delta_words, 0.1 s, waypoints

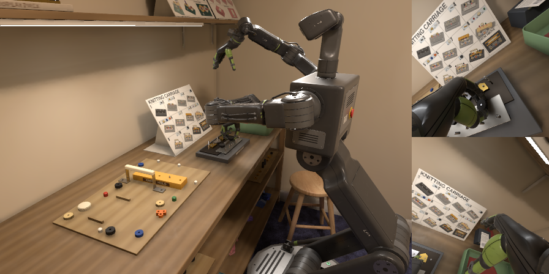R 90 189 1438, 0 100 0, -80 0 59, 96, tips 15 -12 123, 21 106 124, 4 106 125, -13 107 122, -28 104 102. L 121 523 1307, 0 100 -1, 93 -1 -38, 17, tips 15 -30 124, 24 -62 125, 5 -63 125, -10 -40 63, -21 -39 57. Base. Camera 574, -1 37 93, 100 1 0

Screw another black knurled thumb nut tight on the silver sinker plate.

R left 1 tipaway 0t500500500 L right 0 cw 9 close 15t503475490i498512496m500512495r500500498l501500497 B500500500
